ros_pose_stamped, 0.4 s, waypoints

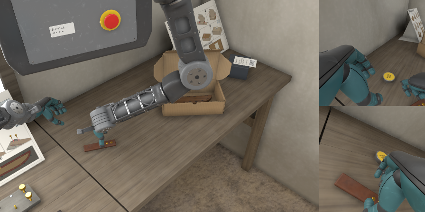R 176 -56 41, 0 0 -100, 99 -17 -1, 31, tips 16 15 107, 16 78 108, 6 44 74, -10 41 66. L 234 59 163, -6 -57 -82, -93 34 -16, 44, tips 15 -17 124, 21 -77 126, 4 -76 126, -12 -76 121. Base. Camera -716 141 966, 68 -35 -65, -45 -89 1
right_pose: {position: {x: 0.1757, y: -0.0564, z: 0.0405}, orientation: {x: -0.764, y: -0.645, z: 0.001, w: 0.002}}
right_gripper: {position: 0.0305}
right_thumb: {thumb_x: 0.0156, thumb_y: 0.0154, thumb_z: 0.1073}
right_index: {index_x: 0.0161, index_y: 0.0783, index_z: 0.1078}
right_middle: {middle_x: 0.0058, middle_y: 0.0435, middle_z: 0.0744}
right_ring: {ring_x: -0.0101, ring_y: 0.0405, ring_z: 0.0659}
left_pose: {position: {x: 0.2344, y: 0.0591, z: 0.1629}, orientation: {x: 0.527, y: -0.795, z: 0.229, w: 0.191}}
left_gripper: {position: 0.0437}
left_thumb: {thumb_x: 0.0151, thumb_y: -0.0175, thumb_z: 0.1243}
left_index: {index_x: 0.0214, index_y: -0.0765, index_z: 0.1255}
left_middle: {middle_x: 0.0044, middle_y: -0.0758, middle_z: 0.1256}
left_ring: {ring_x: -0.0124, ring_y: -0.0765, ring_z: 0.1213}
base: {forward: 0.0000, left: 0.0000, turn_left: 0.000}

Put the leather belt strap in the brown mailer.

right_pose: {position: {x: 0.1784, y: -0.0511, z: -0.0045}, orientation: {x: -0.767, y: -0.642, z: 0.001, w: 0.002}}
right_gripper: {position: 0.0303}
right_thumb: {thumb_x: 0.0157, thumb_y: 0.0152, thumb_z: 0.1073}
right_index: {index_x: 0.0160, index_y: 0.0780, index_z: 0.1080}
right_middle: {middle_x: 0.0058, middle_y: 0.0434, middle_z: 0.0749}
right_ring: {ring_x: -0.0101, ring_y: 0.0405, ring_z: 0.0666}
left_pose: {position: {x: 0.2344, y: 0.0594, z: 0.1631}, orientation: {x: 0.527, y: -0.796, z: 0.230, w: 0.191}}
left_gripper: {position: 0.0438}
left_thumb: {thumb_x: 0.0152, thumb_y: -0.0174, thumb_z: 0.1243}
left_index: {index_x: 0.0214, index_y: -0.0762, index_z: 0.1256}
left_ring: {ring_x: -0.0127, ring_y: -0.0764, ring_z: 0.1214}
base: {forward: 0.0000, left: -0.0002, turn_left: 0.000}
